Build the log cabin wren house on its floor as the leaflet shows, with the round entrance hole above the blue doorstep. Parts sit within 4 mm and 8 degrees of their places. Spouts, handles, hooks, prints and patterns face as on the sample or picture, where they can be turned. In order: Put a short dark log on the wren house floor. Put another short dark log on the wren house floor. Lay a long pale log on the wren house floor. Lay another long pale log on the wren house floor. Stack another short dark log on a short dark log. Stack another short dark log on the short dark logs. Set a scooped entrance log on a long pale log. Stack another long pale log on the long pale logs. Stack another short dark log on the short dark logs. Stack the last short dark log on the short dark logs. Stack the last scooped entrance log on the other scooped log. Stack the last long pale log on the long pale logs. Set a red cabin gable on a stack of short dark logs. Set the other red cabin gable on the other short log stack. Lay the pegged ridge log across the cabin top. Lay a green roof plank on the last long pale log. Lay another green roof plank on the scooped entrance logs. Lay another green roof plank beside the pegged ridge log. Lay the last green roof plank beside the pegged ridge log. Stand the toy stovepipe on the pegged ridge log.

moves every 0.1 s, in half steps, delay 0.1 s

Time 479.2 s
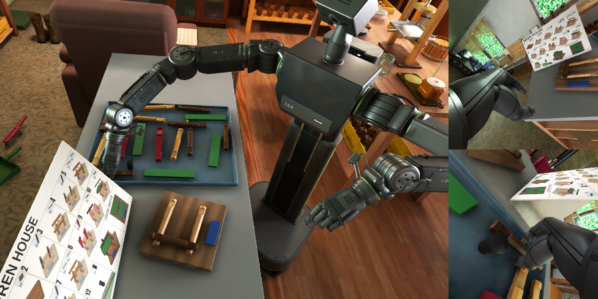C546 R426711411479598500501500400015t512520604i513559606m506537562r491534555l482533550e482642487 L568648337471596500584525549018t513482604i513439605m505463562r492466556l482467550e678617358

Ri500494500
Rt500504500i500494500
Rt500501500i500495500
Rt501503499i501494498
R507496501t501507498i502492497m500500497r500500497l501500498
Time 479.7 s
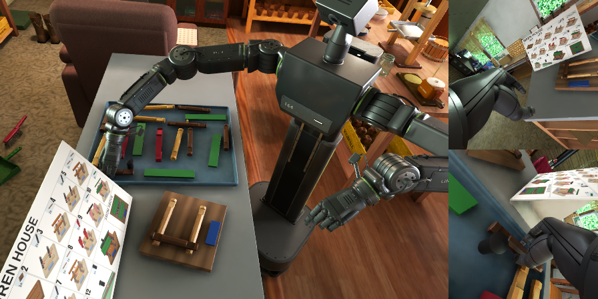C546 R426711411479598500501500400010t512523605i513553606m506537562r491534555l482533550e482642486 L568648337471596500584525549018t513482604i513439605m505463562r492466556l482467550e678617358

R507488501t501508498i501493497
R507476501t501510498i501493498
R516460501501502501500m500500497r500500498l500500498
R528444500t500509498r500500498
R555436495500506500500t500508498i501491498m500500497r500500498l500500498
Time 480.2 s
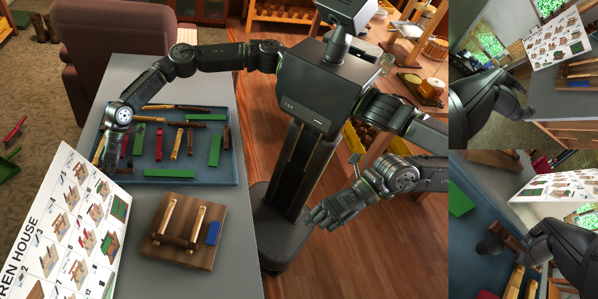C546 R426707411479598500501500400008t513524604i513552606m506537558r492534552l482533547e482641487 L568649337472596500584525549018t513482604i513439605m505463562r492466556l482467550e678617358

R583434492500508500500
R609440487500510500500m500500498r500500498l501501498e497446537
R624450482500510500500e502446527
R634460475500510500500
R637470469500512500500
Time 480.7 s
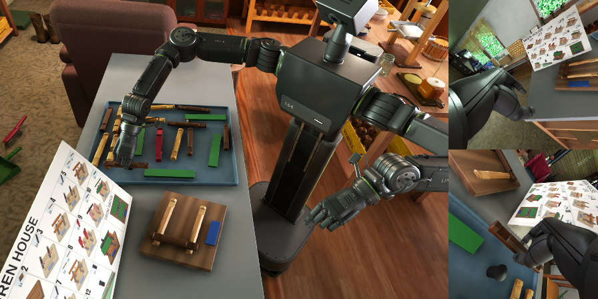C546 R442696409478598501496500400008t513524604i513552606m506537555r492534550l483534544e482630496 L569648337471596500584525549018t513482604i513439605m505463562r492466556l482467550e679617358

R638478459500512497500m500500499r500501499l500501500
R635484454500512497500
R631492444499512499500
R628498435500512500500e498494434
R623506427500512500500e501498411
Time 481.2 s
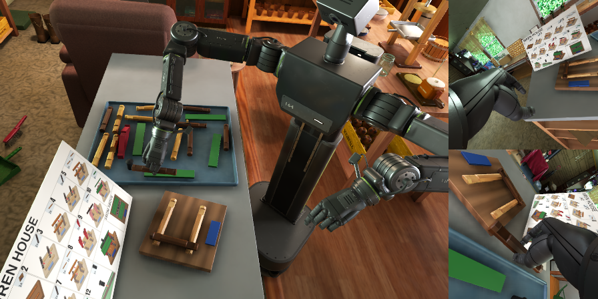C546 R467692401478598503488500401008t513524604i513552606m506537555r492535549l482535544e482625495 L568648337472596500584525549018t513482604i513439605m505463562r492466556l482467550e678617357

R617512419499512499500e505502398
R604520414499512499500
R591528416499510499500
R573536426500508500500
R555540439500506500500
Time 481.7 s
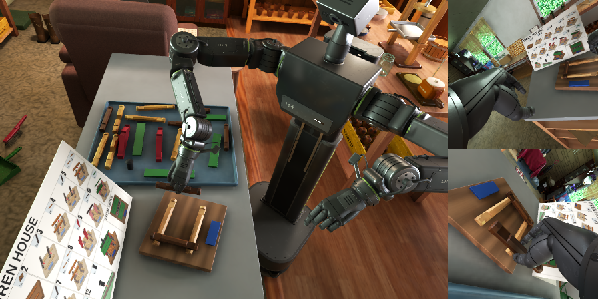C546 R487695385479598505480500402008t513524604i513552606m506537555r492535549l482535544e483626477 L569649337472596500584525549018t513482604i513439605m505463562r492466556l482467550e678617357

R538538456
R525532472
hold
hold
hold
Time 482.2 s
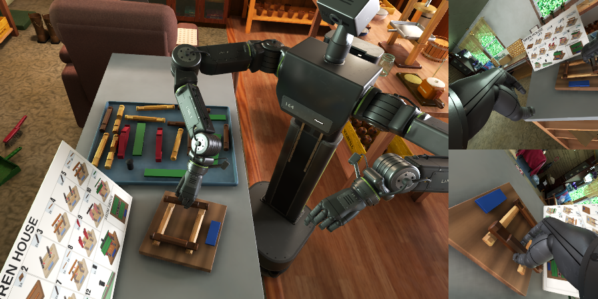C546 R493701378479598505478501402008t513524604i513552606m506537555r492535549l482535544e485631466 L568648337472596500584525549018t513482604i513439605m505463562r492466556l482467550e678617357

hold
R504502501499502501500
hold
hold
R504502501500500500500
hold
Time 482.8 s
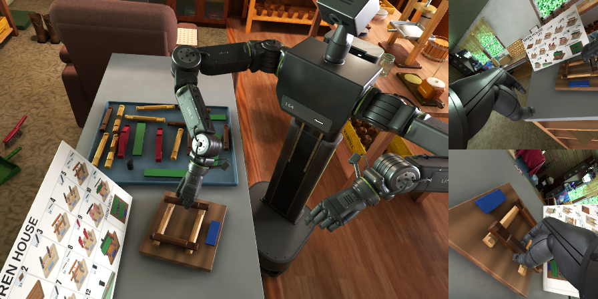C546 R493701378479598505478500403008t513524604i513552606m506537555r492535549l482535544e485631466 L568648337471596500584525549018t513482604i513439605m505463562r492466556l482467550e678617357

hold
R503504500500504500500
R504508499499506501500
R504512499499510501500
R504514499499510501500
R504516499
R503516500499504501500
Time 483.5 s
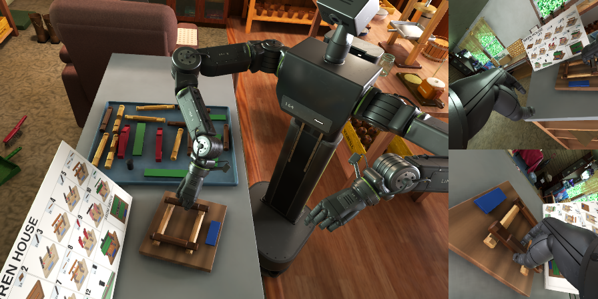C546 R493703377479598505474499403008t513524604i513552606m506537555r492535549l482535544e486632465 L568648337472596500584525549018t513482604i513439605m505463562r492466556l482467550e678617357

R503516500
R503514500
R504512501
R504510501e503500491
R504508501
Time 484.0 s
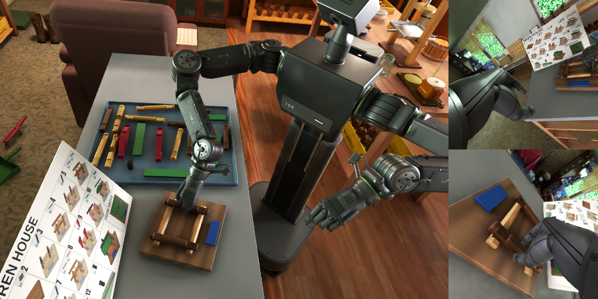C546 R493705377479598505472499404008t513524604i513552606m506537555r492535549l482535544e486634464 L568648337471596500584525549018t513482604i513439605m505463562r492466556l482467550e678617357

Rt500506499i501493498r500501499
Rt500502500i500498500
Rt500499500i500501500r500499500
Rt500499500i500501500r500499501
Rt500498500i500502500
Rt500498500i500502500
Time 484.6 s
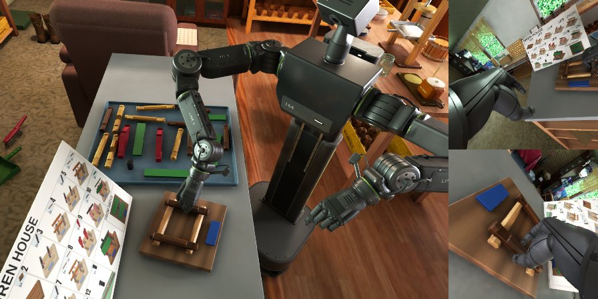C546 R493706377479598505472498404011t512522605i513554606m506537555r492534549l482535544e486634464 L568648337471596500584525549018t513482604i513439605m505463562r492466556l482467550e678617357

Rt500495500i500507500m500500501r500500501l500500501
Ri500506499m500501503r500500502
Rt500498500m500500504
Rm500500505l501498503
Rm499499504r500500502
Rm499499504l500499503
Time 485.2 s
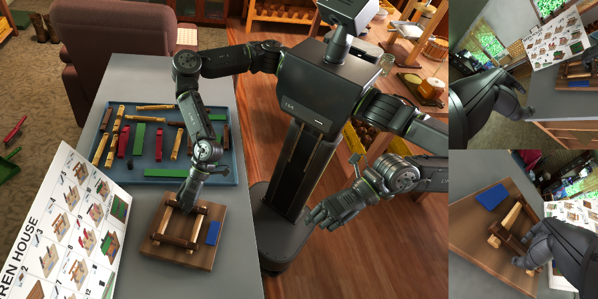C546 R493706377479598505472498404018t512518605i513561605m506537559r492534551l483533547e486634464 L568648337472596500584525549018t513482604i513439605m505463562r492466556l482467550e678617357

Ri500499500m500500502
Rm500500501r500500502
Rl500500502
hold
Rr500500502
hold
R504490501
R503476503
R494456511499498499500
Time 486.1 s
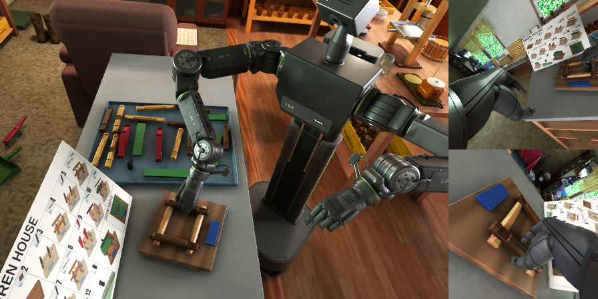C546 R493706377479598505472498404017t512518605i513560605m505537562r492534556l482533550e486634464 L568648337472596500584525549018t513482604i513439605m505463562r492466556l482467550e678617357

R483442523500498497500t500501500
R465432547500496494500i500499500
R448428570500494492500
R431432592497492489500e480460620
R422440608497492489500
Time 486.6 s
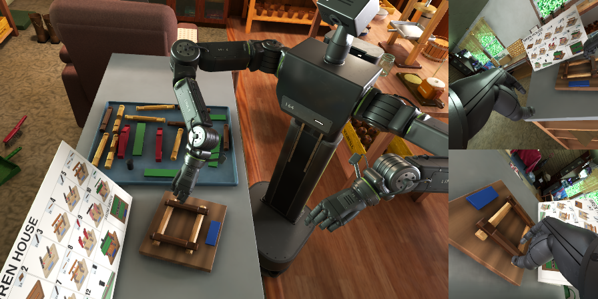C546 R488696382481598504474499403016t512519605i513560605m505537562r492534556l482533550e484628472 L569649337471596500584525549018t513482604i513439605m505463562r492466556l482467550e678617357

R419452619497492486500
R419462625498492487500
R422472631498490487500
R423478632497490486500
R427486636497490486500
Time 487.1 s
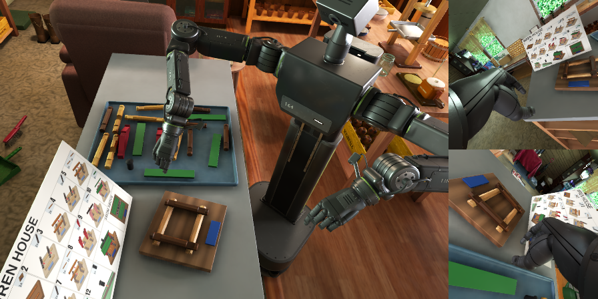C546 R471686407490599501480499402016t512519605i513559605m505537562r492534556l482533550e483625505 L568648337471596500584525549018t513482604i513439605m505463562r492466556l482467550e678617357

R429490638498490484500
R432498640498490484500
R436502642500488486500
R440508643500488486500
R444514645500488486500
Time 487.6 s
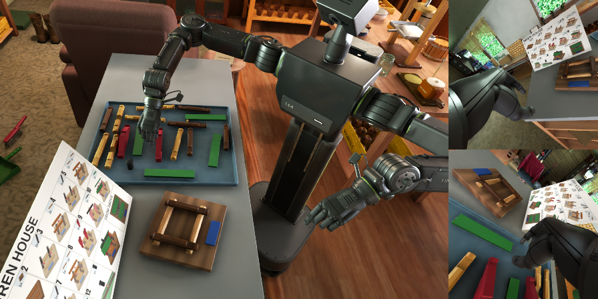C546 R458684430499600499486499401016t512519605i513559605m505537562r492534556l482533550e489629523 L568648337471596500584525549018t513482604i513439605m505463562r492466556l482467550e678617357

R447520645500490486500
R450526645500490486500
R456534645498490487500
R460542643498490487500
R466550635500490489500
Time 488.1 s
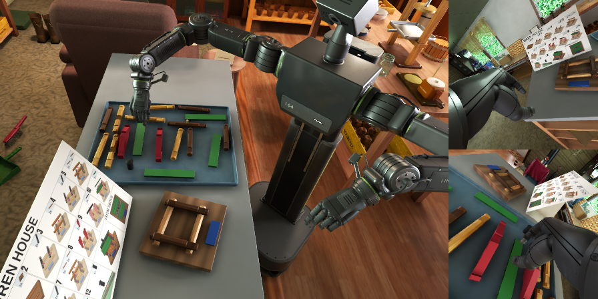C546 R447689461510600499493500400016t512519605i513559605m505537562r492534556l482533550e497633536 L568648337471596500584525549018t513482604i513439605m505463562r492466556l482467550e678617357

R471558623501492490500
R478560599503492491500
R485560578501494493500
R490550552
R497540534
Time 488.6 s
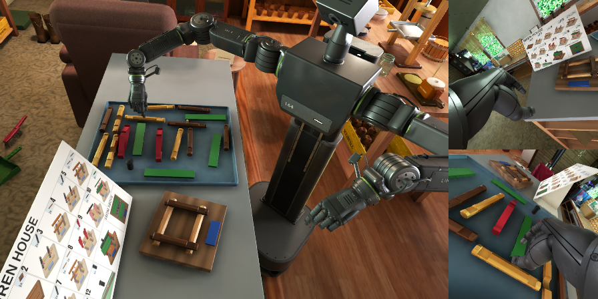C546 R441700481517599499498500400016t512519605i513559605m505537562r492534556l482533550e496634536 L568648337471596500584525549018t513482604i513439605m505463562r492466556l482467550e678617357

R502524518501498499500
hold
hold
hold
hold
